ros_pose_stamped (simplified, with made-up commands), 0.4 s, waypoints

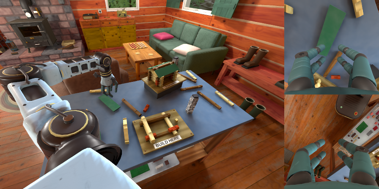R 397 -174 190, 1 -1 -100, -34 94 -1, 32, tips 19 -24 131, 19 24 131, -19 24 131, -19 -24 131. L 304 609 99, 3 2 -100, 88 48 3, 31, tips 19 23 131, 19 -24 131, -19 -24 131, -19 23 131. Base. Head 50 42. Camera 106 66 572, 48 57 -67, 77 -64 0
right_pose: {position: {x: 0.3966, y: -0.1737, z: 0.1900}, orientation: {x: -0.173, y: 0.985, z: -0.004, w: 0.004}}
right_gripper: {position: 0.0316}
right_thumb: {thumb_x: 0.0186, thumb_y: -0.0236, thumb_z: 0.1309}
right_index: {index_x: 0.0186, index_y: 0.0241, index_z: 0.1311}
right_middle: {middle_x: -0.0186, middle_y: 0.0236, middle_z: 0.1309}
right_ring: {ring_x: -0.0186, ring_y: -0.0235, ring_z: 0.1308}
left_pose: {position: {x: 0.3044, y: 0.6087, z: 0.0995}, orientation: {x: 0.509, y: 0.861, z: 0.015, w: 0.008}}
left_gripper: {position: 0.0306}
left_thumb: {thumb_x: 0.0186, thumb_y: 0.0233, thumb_z: 0.1313}
left_index: {index_x: 0.0186, index_y: -0.0236, index_z: 0.1313}
left_middle: {middle_x: -0.0186, middle_y: -0.0236, middle_z: 0.1310}
left_ring: {ring_x: -0.0186, ring_y: 0.0234, ring_z: 0.1308}
base: {forward: 0.0000, left: 0.0000, turn_left: 0.000}
head: {pan: 0.874, tilt: 0.732}

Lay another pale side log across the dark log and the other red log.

right_pose: {position: {x: 0.3966, y: -0.1736, z: 0.1899}, orientation: {x: -0.173, y: 0.985, z: -0.003, w: 0.003}}
right_gripper: {position: 0.0315}
right_thumb: {thumb_x: 0.0186, thumb_y: -0.0239, thumb_z: 0.1308}
right_index: {index_x: 0.0186, index_y: 0.0240, index_z: 0.1310}
right_middle: {middle_x: -0.0186, middle_y: 0.0235, middle_z: 0.1309}
right_ring: {ring_x: -0.0186, ring_y: -0.0245, ring_z: 0.1307}
left_pose: {position: {x: 0.2888, y: 0.7757, z: 0.0660}, orientation: {x: 0.295, y: 0.955, z: 0.033, w: 0.009}}
left_gripper: {position: 0.0309}
left_thumb: {thumb_x: 0.0186, thumb_y: 0.0235, thumb_z: 0.1313}
left_index: {index_x: 0.0186, index_y: -0.0242, index_z: 0.1314}
left_middle: {middle_x: -0.0186, middle_y: -0.0238, middle_z: 0.1309}
left_ring: {ring_x: -0.0186, ring_y: 0.0230, ring_z: 0.1308}
base: {forward: 0.0000, left: 0.0001, turn_left: 0.000}
